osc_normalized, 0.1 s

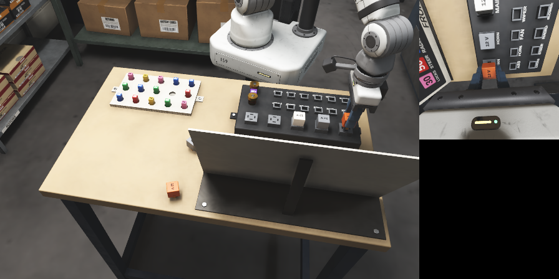R 352 420 101, 0 0 -100, -93 -37 0, 27. Base. Camera 1002 433 679, -54 -36 -76, -53 85 -2

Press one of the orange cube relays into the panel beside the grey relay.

[0.001, 0.000, -0.019, 0.000, 0.000, 0.000, 1.00, 0.000, 0.000, 0.000]
